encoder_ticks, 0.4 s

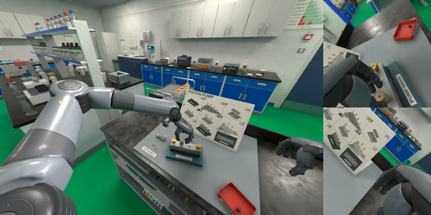R joints 52 103 -43 116 -95 59 -143, 515 -281 225, 0 0 -100, 100 0 0, 57, tips 17 10 124, 27 83 125, 6 84 125, -16 84 121. L joints 93 67 -94 109 114 -43 -27, 557 97 126, -1 8 -100, -25 97 8, 26, tips 17 -25 124, 25 -68 125, 6 -68 125, -13 -40 66. Torso joints 606. Base. Camera 132 37 584, 78 34 -52, 40 -92 0
2637,3219,1554,3373,969,2717,419,57,17,10,124,27,83,125,6,84,125,-16,84,121,3103,2814,976,3287,3346,1563,1745,26,17,-25,124,25,-68,125,6,-68,125,-13,-40,66,606,0,0,2048

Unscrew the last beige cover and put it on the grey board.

2637,3220,1554,3373,969,2717,418,57,17,10,124,27,84,125,6,83,125,-16,84,121,3024,2666,1122,3050,3512,1197,1141,26,17,-25,124,25,-68,125,6,-68,125,-13,-40,66,606,0,0,2048
